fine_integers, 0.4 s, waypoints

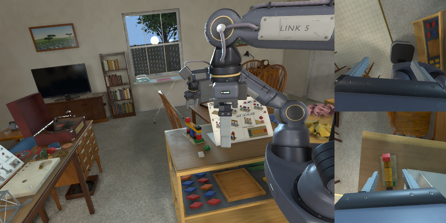R 571 -547 254, 17 -22 -96, -80 -60 0, 61. L 352 272 463, 0 0 -100, 0 -100 0, 110. Base. Camera 359 686 661, 29 -90 -33, -96 -27 -11
57089,-54744,25363,26779,-13468,3753,6093,35218,27173,46272,-31412,1,36,11000,0,0,0

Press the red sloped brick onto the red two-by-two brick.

54693,-53106,28954,26772,-13472,3645,8044,35259,27183,46258,-31426,1,31,11000,-2,-4,-1
